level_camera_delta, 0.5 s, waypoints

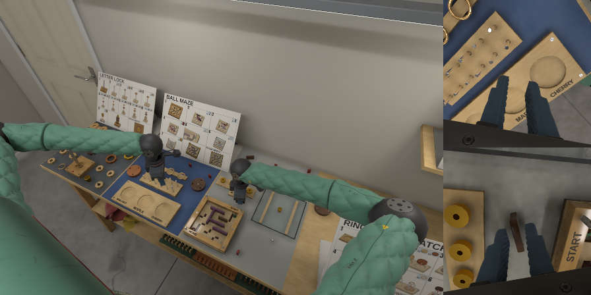R 49 960 588, 0 100 0, -16 0 -99, 20. L -277 846 618, 0 100 0, 12 0 -99, 21. Base. Camera 989, -3 73 69, 100 4 0

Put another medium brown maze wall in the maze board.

R499488500500498500480 L500500501 B500500500
